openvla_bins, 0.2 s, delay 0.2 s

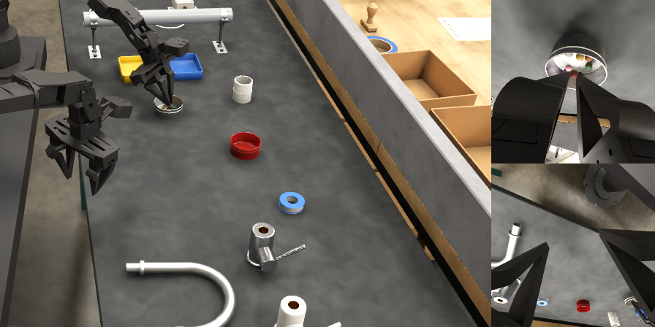R -298 31 1309, -9 78 62, -79 -43 43, 66. L -185 -154 1722, 38 84 38, 40 -52 75, 8. Camera 977, 9 -79 -61

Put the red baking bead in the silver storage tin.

128 128 128 128 128 128 254 128 129 128 128 128 128 16
